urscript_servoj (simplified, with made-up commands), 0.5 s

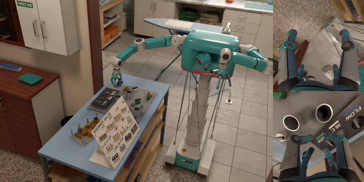R joints 18 77 -25 67 82 -78 76, 371 -670 142, 0 -1 -100, 2 -100 1, 39, tips 0 -26 123, 26 0 123, 0 26 123, -26 0 123. L joints 87 49 -59 109 -79 102 -10, 394 140 392, 0 0 -100, 0 -100 0, 126, tips 0 73 123, 73 0 123, 0 -73 123, -73 0 123. Torso joints 564. Base. Camera 2068 215 1348, -77 -32 -55, -40 92 2
right: servoj([0.3154, 1.3479, -0.4388, 1.1644, 1.4326, -1.3678, 1.3309])
right: rq_move(176)
right: set_thumb([0.000, -0.026, 0.123])
right: set_index([0.026, 0.000, 0.123])
right: set_middle([0.000, 0.026, 0.123])
right: set_ring([-0.026, 0.000, 0.123])
left: servoj([1.5210, 0.8498, -1.0312, 1.9109, -1.3766, 1.7742, -0.1684])
left: rq_move(0)
left: set_thumb([0.000, 0.073, 0.123])
left: set_index([0.073, 0.000, 0.123])
left: set_middle([0.000, -0.073, 0.123])
left: set_ring([-0.073, 0.000, 0.123])
set_torso([0.564])
set_base([0.000, 0.000, 0.0000])

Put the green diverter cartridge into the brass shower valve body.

right: servoj([0.3106, 1.3511, -0.4366, 1.1694, 1.4350, -1.3664, 1.3324])
right: set_index([0.027, 0.000, 0.123])
left: servoj([1.5216, 0.8510, -1.0301, 1.9156, -1.3749, 1.7743, -0.1642])
set_base([-0.023, 0.000, 0.0002])
